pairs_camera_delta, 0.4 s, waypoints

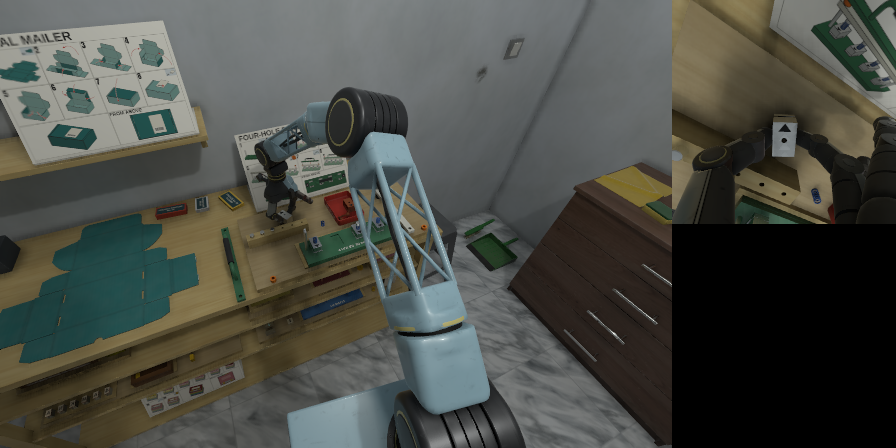R -192 -35 1134, 1 68 73, 60 -59 54, 23, tips 0 -24 175, 30 117 164, 0 22 178, -30 113 167. Camera 1635, 0 -70 -71

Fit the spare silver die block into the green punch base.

position x=-3 y=-19 z=-21 rotation rx=+0.1 ry=-0.2 rz=-0.1 grip=-15 thumb thumb_x=+0 thumb_y=+27 thumb_z=-12 index index_x=+0 index_y=-13 index_z=+9 middle middle_x=+0 middle_y=-41 middle_z=-22 ring ring_x=+0 ring_y=-5 ring_z=+3
